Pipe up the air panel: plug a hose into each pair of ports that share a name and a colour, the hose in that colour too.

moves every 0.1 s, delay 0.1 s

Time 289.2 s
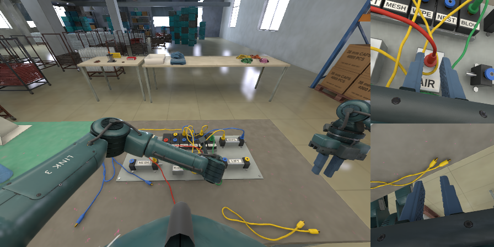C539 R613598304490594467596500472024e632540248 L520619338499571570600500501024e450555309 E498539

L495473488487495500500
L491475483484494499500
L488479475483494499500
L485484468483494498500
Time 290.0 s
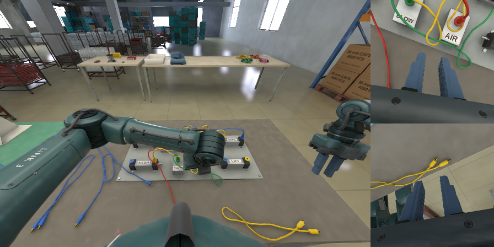C539 R613598304490594467596500472024e632540248 L508605313495595529598499518021e437552310 E498539

L479502454483493497500
L480506456483493496500
L481512458482494495500
L483522462482494495500
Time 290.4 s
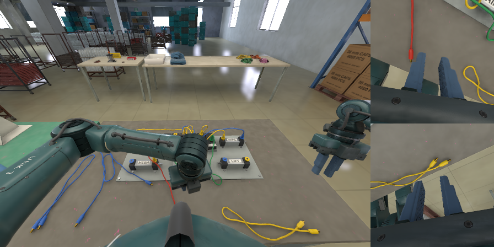C539 R613598304490594467596500472024e632540248 L499607294500600504596499528021e426560307 E498539

L486530468483494495500
L490537477485494495500
L494540484487494495500
L497537491490496496500
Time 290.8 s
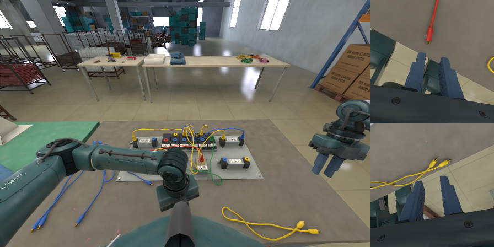C539 R613598304490594467596500472024e632540248 L495623283508598481593499537021e416572299 E498539

L498529496493497497500
L499517499496498499500
hold
hold
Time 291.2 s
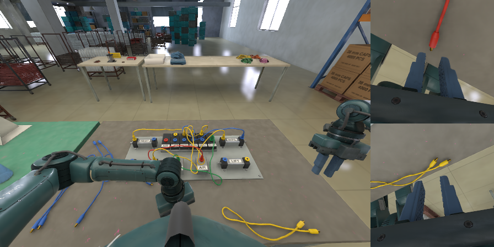C539 R613598304490594467596500472024e632540248 L494631282511596475592500539021e413576296 E498539

hold
hold
hold
L501499501
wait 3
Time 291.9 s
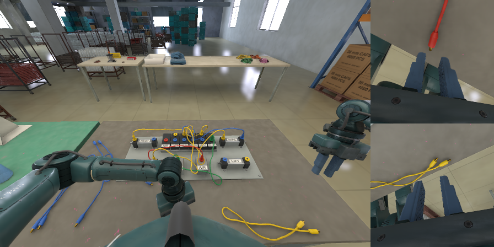C539 R613598304490594467596500472024e632540248 L494630282511596475592500539021e413576296 E498539

L499502500496501498500
L499505501492501496500
L499507502488500495500
L499507502486500494500
